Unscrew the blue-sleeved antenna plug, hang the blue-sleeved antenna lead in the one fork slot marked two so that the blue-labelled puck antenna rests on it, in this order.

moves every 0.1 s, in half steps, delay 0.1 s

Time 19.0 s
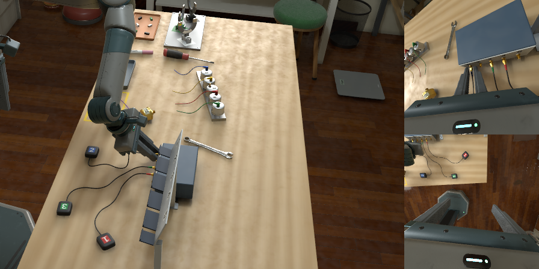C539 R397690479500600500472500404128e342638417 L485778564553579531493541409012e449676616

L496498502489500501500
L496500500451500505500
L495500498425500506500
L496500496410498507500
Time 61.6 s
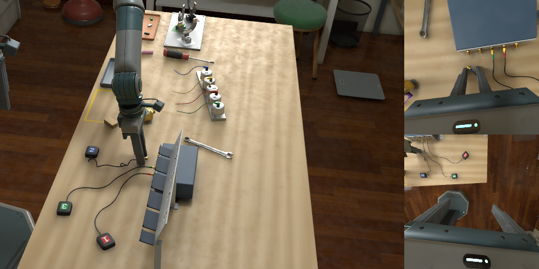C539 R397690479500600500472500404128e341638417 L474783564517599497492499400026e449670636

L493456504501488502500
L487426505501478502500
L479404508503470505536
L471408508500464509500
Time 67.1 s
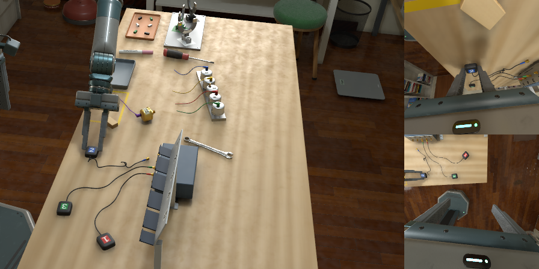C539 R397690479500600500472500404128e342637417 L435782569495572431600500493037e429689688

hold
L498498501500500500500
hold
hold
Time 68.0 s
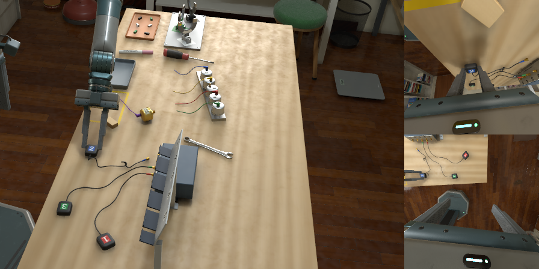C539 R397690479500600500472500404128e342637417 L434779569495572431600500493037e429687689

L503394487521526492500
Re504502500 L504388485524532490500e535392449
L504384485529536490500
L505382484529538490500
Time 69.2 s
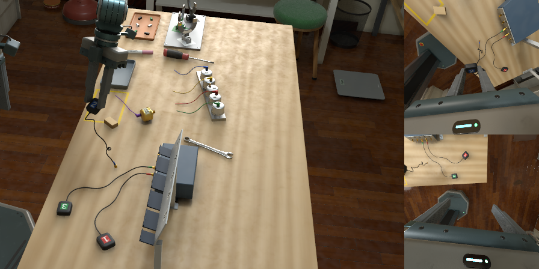C539 R397690479500600500472500404128e342638417 L440730559483595473581498441037e441643658

L534452438516536474500
L537462435514536470500
L539470427512536471500
L541476421512536471500e495472384
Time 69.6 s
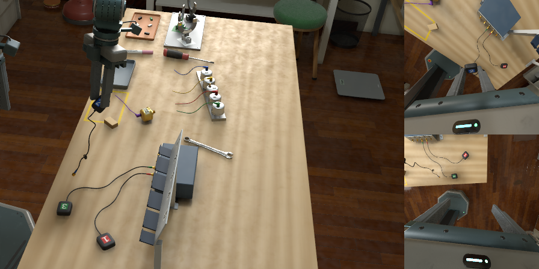C539 R397690479500600500472500404128e342638417 L447721547493599488564495423037e442634636

L545484415512536471500e492478381
L547490411512536470500
L550492408512536470500
L549494406512536470500
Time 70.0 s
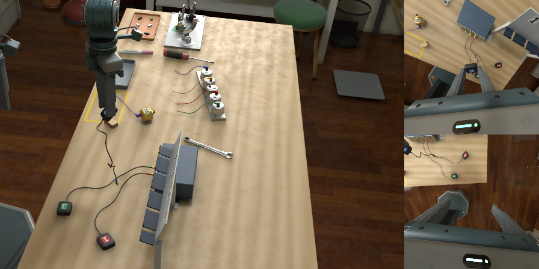C539 R397690479500600500472500404128e342638417 L455719533507600496546493411037e441631616

L549494406512538470500
L548496404512538470500
L549494406512538470500
L550496408512536470500
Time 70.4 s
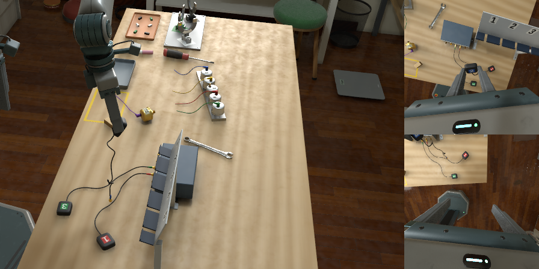C539 R397690479500600500472500404128e342638417 L462718519520598499527494404037e438632602

L548496418512536470500
L548498427510536470500
L552502438507530474500
L555508450503524479500
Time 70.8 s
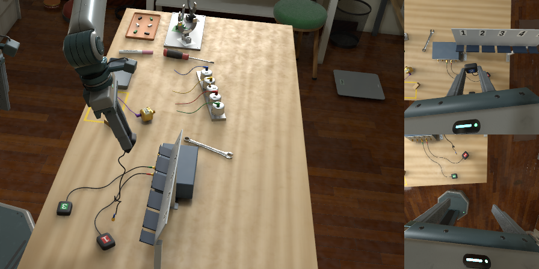C539 R397690479500600500472500404128e342637417 L470718504536593501506498400037e434634586

L554514466501518484500e493526468
L547516483498514487500
L530510494498510492500
hold
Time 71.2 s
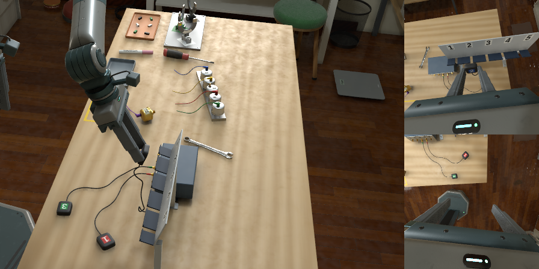C539 R397690479500600500472500404128e342637417 L479720497545589498494500400037e432638580

hold
hold
L499498503
hold
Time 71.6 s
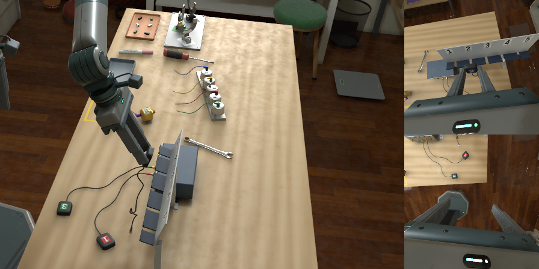C539 R397690479500600500472500404128e342637417 L481721497547588496492500400037e432638581

hold
hold
hold
hold
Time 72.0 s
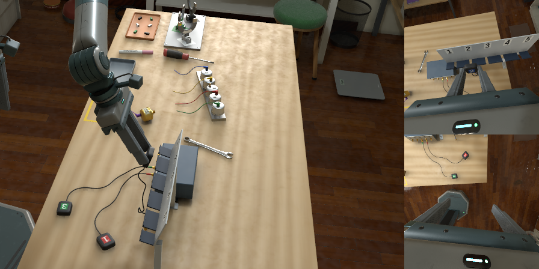C539 R397690479500600500472500404128e342637417 L481721497546588496492500400037e432639581

L498496505
hold
hold
hold
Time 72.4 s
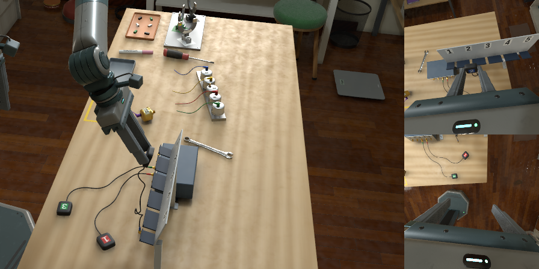C539 R397690479500600500472500404128e342637417 L481721497547588496492500400037e432638581

hold
hold
hold
L508504503
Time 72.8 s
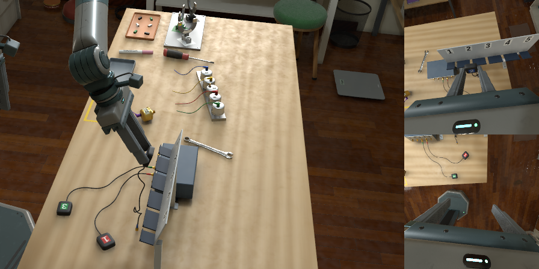C539 R397690479500600500472500404128e342637417 L481721497546588496492500400037e432638581

L519512502501500497500
L525518501
L528516502
L528512502
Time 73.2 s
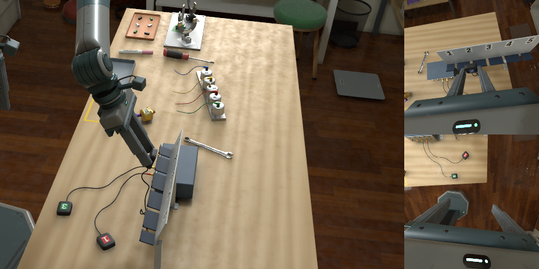C539 R397690479500600500472500404128e342637417 L483722497547588496492500400037e433640580

L530508501
L530508501
L528508502
L523510502
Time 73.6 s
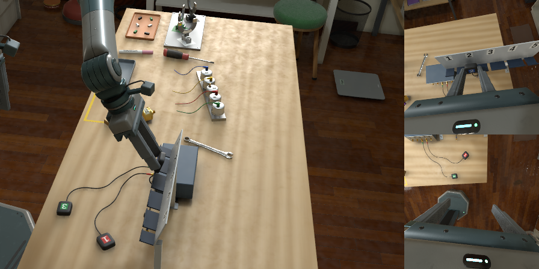C539 R397690479500600500472500404128e342637417 L488724497547588497492500400037e433644579

L514510502
L508512503
L504512503
L501508502
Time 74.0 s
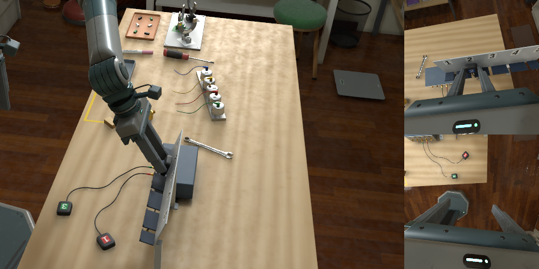C539 R397690479500600500472500404128e342637417 L492727496547588496492500400037e434647578

hold
hold
hold
L499498503498500501521
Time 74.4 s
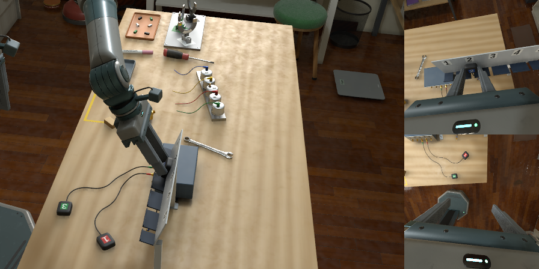C539 R397690479500600500472500404128e342637417 L492728496547588496492500400037e434648578

hold
hold
hold
L496494504
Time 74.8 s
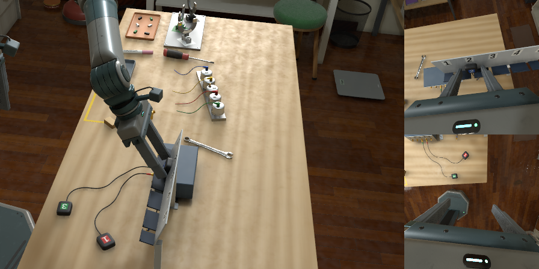C539 R397690479500600500472500404128e342637417 L492728496547588496492500400058e434648578

L488480504
L480462505
L471444505
L465432506
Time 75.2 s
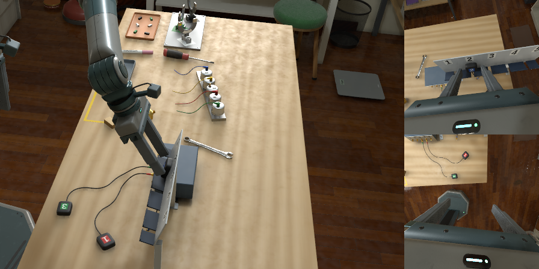C539 R397690479500600500472500404128e342637417 L491725496547588496492500400058e434646579

L465418506
L465410506
L469404505
L470404504
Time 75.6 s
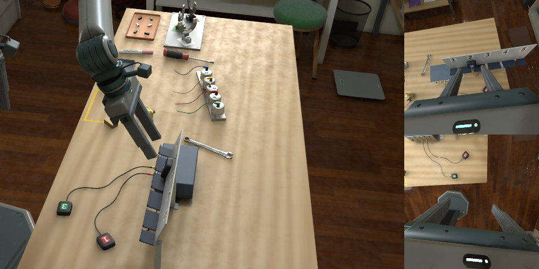C539 R397690479500600500472500404128e342637417 L485712497547588496492500400058e432637581

L478420505
L482440505
L489464505
hold
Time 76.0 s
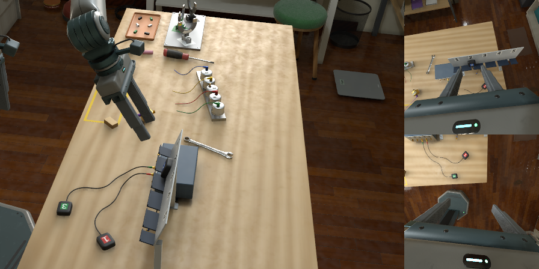C539 R397690479500600500472500404128e342637417 L482699497547588496492500400058e430630582

hold
hold
hold
hold
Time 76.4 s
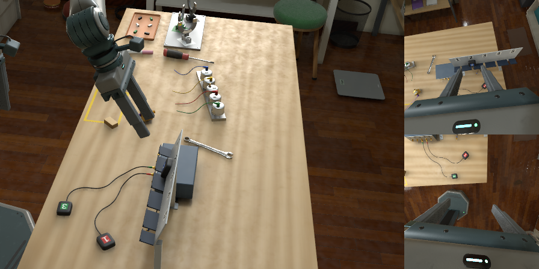C539 R397690479500600500472500404128e342637417 L482698497547588496492500400058e429629583

hold
hold
hold
hold
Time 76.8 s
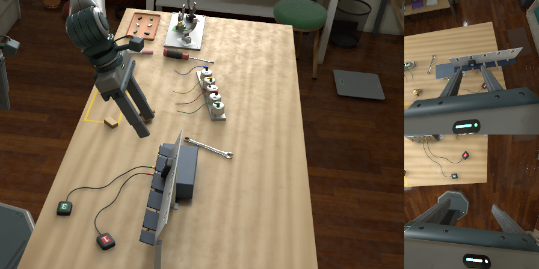C539 R397690479500600500472500404128e342637417 L481698497547588496492500400058e429629583

hold
hold
hold
hold
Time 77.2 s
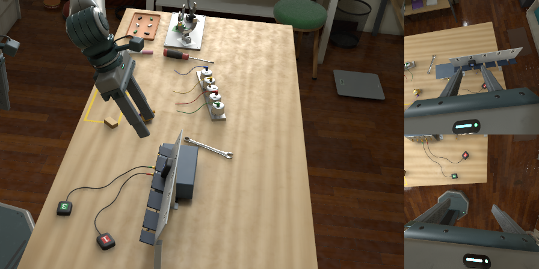C539 R397690479500600500472500404128e342637417 L482698497547588496492500400058e429629583

done
